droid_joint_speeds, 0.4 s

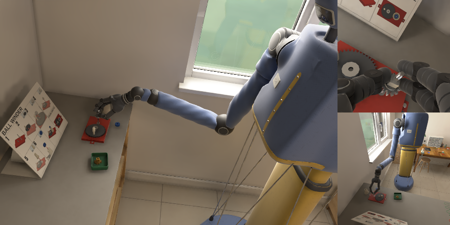R joints 11 7 13 94 -19 -52 76, 916 -400 101, 78 -3 -62, 23 -91 33, 8, tips 0 -15 177, 15 14 177, -15 18 178. Torso joints 885. Base. Camera 724 1002 1237, -11 -78 -61, -99 3 14

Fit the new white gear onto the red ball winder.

[-0.03, 0.02, -0.05, -0.14, 0.09, 0.16, -0.05, 0.96, 0.000, 0.000, 0.000, 0.000, 0.000, 0.000, 0.000, 0.000, 0.000, 0.000, 0.000, 0.000, 0.000]
